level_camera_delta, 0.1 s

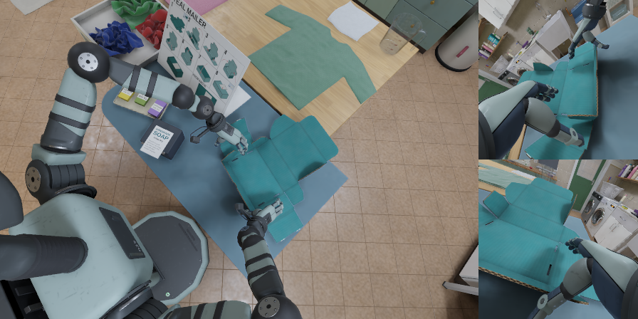R 128 909 145, -19 88 43, 94 4 32, 81, tips 13 -31 89, 17 110 90, 4 111 91, -10 110 88. L 15 825 334, -1 99 -11, -96 2 27, 81, tips 12 10 103, 18 -89 104, 3 -90 105, -10 -90 102. Base. Camera 1814, 5 94 33, 100 -6 0

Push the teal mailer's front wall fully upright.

R500500500t500500500m500500500r500500500 L512507474497481502500t500500500i500500500m500500500r499500500
